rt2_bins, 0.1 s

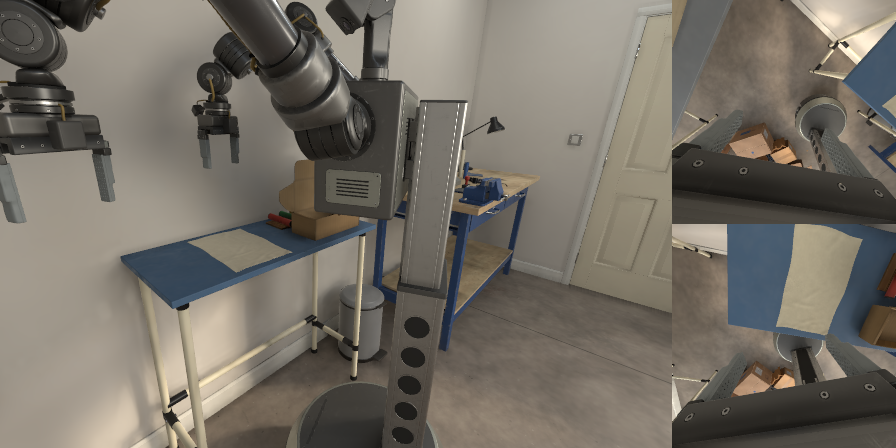R 454 59 313, 0 0 -100, 0 -100 0, 110. L 384 504 307, 0 0 -100, 0 -100 0, 110. Base. Camera -119 803 431, 29 -91 -31, -95 -31 3

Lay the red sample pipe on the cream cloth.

0 128 128 128 128 128 128 0 128 128 128 128 128 128 0 128 128 121
